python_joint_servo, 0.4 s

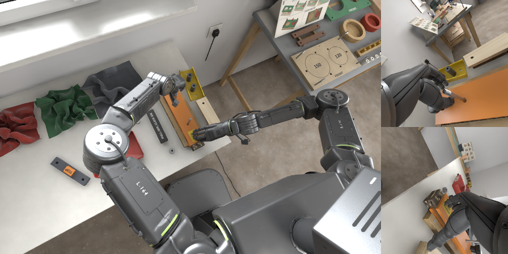R joints 63 46 -99 126 40 -37 -10, 368 -20 55, 38 8 -92, -13 99 4, 81, tips 12 -11 103, 17 87 105, 3 89 105, -11 90 102, -23 88 86. L joints 89 26 -115 79 110 -29 -24, 575 36 86, 0 0 -100, -43 90 0, 27, tips 13 -19 105, 18 -59 105, 4 -59 105, -11 -60 102, -23 -62 92. Torso joints 791. Base. Camera 244 231 866, 20 -23 -95, -36 -92 15
right.servo_j([1.094, 0.796, -1.732, 2.207, 0.697, -0.647, -0.170])
right.gripper.move(0.081)
right.move_thumb(0.012, -0.011, 0.103)
right.move_index(0.017, 0.087, 0.105)
right.move_middle(0.003, 0.089, 0.105)
right.move_ring(-0.011, 0.090, 0.102)
right.move_little(-0.023, 0.088, 0.086)
left.servo_j([1.560, 0.451, -2.014, 1.375, 1.926, -0.510, -0.418])
left.gripper.move(0.027)
left.move_thumb(0.013, -0.019, 0.105)
left.move_index(0.018, -0.059, 0.105)
left.move_middle(0.004, -0.059, 0.105)
left.move_ring(-0.011, -0.060, 0.102)
left.move_little(-0.023, -0.062, 0.092)
torso.move(0.791)
base.move(0.000, 0.000, 0.000)

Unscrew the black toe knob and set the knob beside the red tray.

right.servo_j([1.096, 0.777, -1.740, 2.189, 0.693, -0.678, -0.170])
right.gripper.move(0.071)
right.move_thumb(0.012, -0.010, 0.103)
right.move_index(0.022, 0.075, 0.107)
right.move_little(-0.024, 0.088, 0.086)
left.servo_j([1.435, 0.403, -1.820, 1.022, 2.079, -0.716, -0.770])
left.move_thumb(0.012, -0.019, 0.105)
left.move_index(0.017, -0.059, 0.105)
left.move_middle(0.003, -0.059, 0.105)
left.move_ring(-0.011, -0.061, 0.102)
base.move(0.000, 0.000, -0.001)
